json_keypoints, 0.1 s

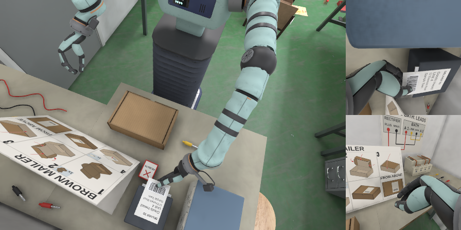R 526 -236 1055, 46 40 -79, 65 -76 -1, 6, tips 12 30 104, 18 49 105, 4 48 105. L 739 153 925, 75 -65 -12, 16 0 99, 7, tips 13 -30 104, 18 -49 105, 4 -49 105. Base. Camera 782 152 1552, -42 -7 -90, -37 92 10
{"right": {"points": [470.2, -283.9, 1150.1, 517.2, -226.1, 1055.2, 534.1, -245.9, 1055.0], "thumb": [12.4, 29.9, 104.1], "index": [17.5, 48.7, 105.5], "middle": [3.6, 48.4, 104.9]}, "left": {"points": [648.8, 231.2, 939.0, 740.7, 153.0, 938.1, 736.5, 152.9, 911.9], "thumb": [13.0, -29.5, 104.4], "index": [17.8, -48.6, 105.3], "middle": [3.7, -48.7, 105.1]}, "base": [0.0, 0.0, 0.000]}

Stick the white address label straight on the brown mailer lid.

{"right": {"points": [470.2, -283.8, 1150.3, 517.1, -226.0, 1055.3, 534.0, -245.8, 1055.1], "thumb": [12.3, 29.7, 104.2], "index": [17.5, 48.8, 104.7], "middle": [3.6, 48.5, 104.9]}, "left": {"points": [648.7, 231.3, 938.9, 740.1, 153.0, 934.9, 737.0, 153.0, 915.2], "thumb": [13.0, -33.6, 104.4], "index": [17.8, -43.6, 105.3], "middle": [3.7, -43.7, 105.1]}, "base": [-0.2, 0.0, 0.000]}
